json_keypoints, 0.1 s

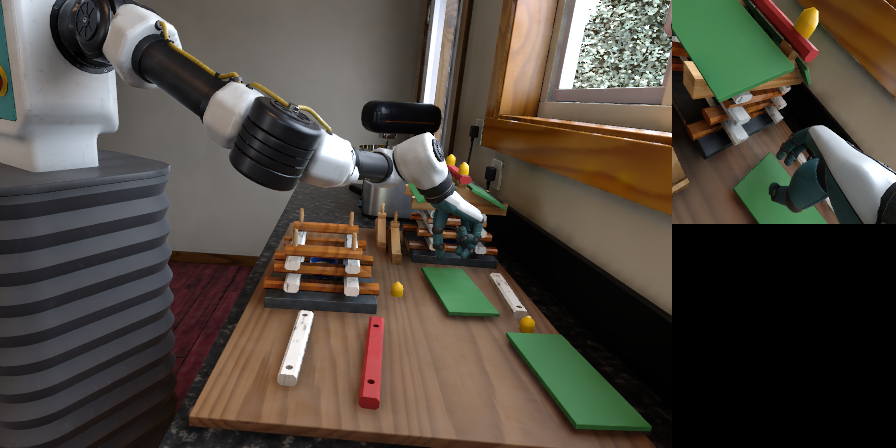R 420 -621 77, 2 -1 -100, 81 -59 3, 32, tips 15 23 125, 24 71 126, 6 70 125, -10 41 66, -21 39 60. Base. Camera -427 -861 366, 82 50 -28, 54 -84 6
{"arm": {"points": [416.7, -619.5, 197.1, 398.4, -605.8, 76.4, 440.8, -636.6, 77.9], "thumb": [15.3, 23.0, 124.7], "index": [24.2, 70.8, 125.7], "middle": [6.2, 70.1, 125.2], "ring": [-9.7, 40.6, 66.1], "little": [-21.4, 39.2, 59.6]}, "base": [0.0, 0.0, 0.000]}

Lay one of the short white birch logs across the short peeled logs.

{"arm": {"points": [415.2, -624.0, 197.6, 397.3, -609.9, 76.9, 439.1, -641.4, 78.4], "thumb": [15.2, 22.7, 124.7], "index": [24.2, 71.6, 125.7], "middle": [6.1, 70.0, 125.2], "ring": [-9.8, 40.6, 65.7], "little": [-21.2, 39.2, 59.7]}, "base": [-0.2, -0.2, 0.000]}
